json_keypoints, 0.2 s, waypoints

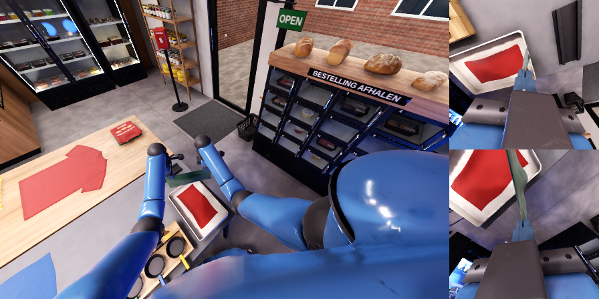R 576 -103 202, 0 0 -100, 99 -12 0, 2. L 599 97 203, -1 0 -100, 99 -12 -1, 2. Base. Camera 103 -28 938, 60 -23 -77, -36 -93 0
{"right": {"points": [576.4, -103.0, 322.3, 564.9, -101.7, 202.4, 586.8, -104.4, 202.3]}, "left": {"points": [600.4, 98.0, 322.7, 610.4, 96.1, 202.6, 588.6, 98.8, 202.8]}, "base": [0.0, 0.0, 0.000]}

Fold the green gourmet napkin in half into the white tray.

{"right": {"points": [557.5, -105.2, 319.9, 547.2, -103.1, 199.9, 566.7, -107.3, 199.8]}, "left": {"points": [599.3, 90.9, 320.2, 609.0, 89.1, 200.2, 589.4, 93.3, 200.2]}}
